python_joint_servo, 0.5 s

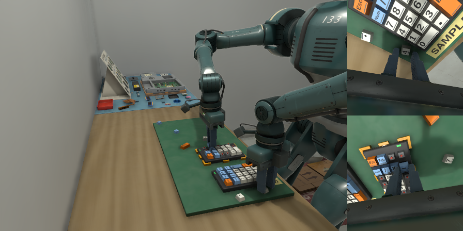R joints 86 19 -108 94 -93 72 76, 422 -40 53, -5 0 -100, -1 -100 0, 16. L joints 94 44 -125 117 -103 64 3, 364 199 35, -2 5 -100, -96 -30 0, 25. Torso joints 394. Base. Camera 709 652 447, -20 -91 -37, -97 23 -3
right.servo_j([1.497, 0.328, -1.886, 1.639, -1.615, 1.250, 1.334])
right.gripper.move(0.016)
left.servo_j([1.645, 0.773, -2.181, 2.048, -1.794, 1.109, 0.046])
left.gripper.move(0.025)
torso.move(0.394)
base.move(0.000, 0.000, 0.000)

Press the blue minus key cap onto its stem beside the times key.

right.servo_j([1.491, 0.324, -1.889, 1.634, -1.621, 1.245, 1.333])
right.gripper.move(0.011)
left.servo_j([1.629, 0.768, -2.185, 2.036, -1.809, 1.097, 0.048])
